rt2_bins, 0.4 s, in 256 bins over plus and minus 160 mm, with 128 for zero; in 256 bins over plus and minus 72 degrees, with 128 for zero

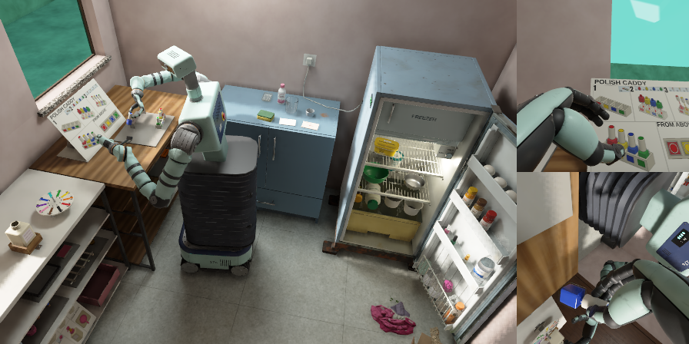R 470 -175 945, 50 78 -37, -87 46 -20, 11, tips 13 28 105, 20 51 105, 5 52 105. L 545 28 929, 39 -80 -45, -86 -13 -50, 37, tips 13 -14 104, 18 -64 105, 4 -64 105. Base. Camera -283 1532 2125, 2 -74 -67, -100 -6 3

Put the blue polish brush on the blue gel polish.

0 138 203 159 130 105 169 255 127 127 128 128 128 128 128 128 128 128 128 128 128 128 128 137 128 128 128 128 128 128 128 128 128 128 128 128
